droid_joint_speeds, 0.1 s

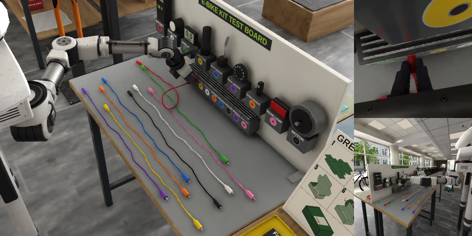R joints -59 93 93 89 -77 -61 -35, 899 139 58, 51 -1 -86, 0 -100 1, 12. Torso joints 609. Base. Camera 141 -952 1036, 40 63 -67, 84 -54 0

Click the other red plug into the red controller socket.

[0.00, 0.00, 0.00, 0.00, 0.00, 0.00, 0.01, 0.77, 0.000, -0.003, 0.000, 0.00]
